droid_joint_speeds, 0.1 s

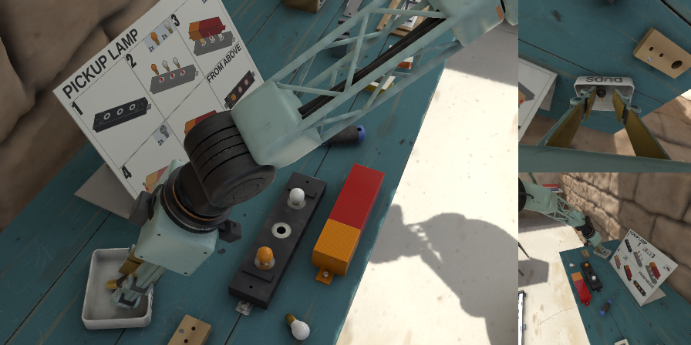R joints -39 75 51 -21 27 -144, 999 718 36, 47 17 -87, -34 94 0, 42. Torso joints 243. Camera 623 1045 801, 28 -60 -75, -90 -43 0

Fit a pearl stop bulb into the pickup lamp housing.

[0.00, 0.00, 0.00, 0.00, 0.00, 0.00, 0.76, 0.000]
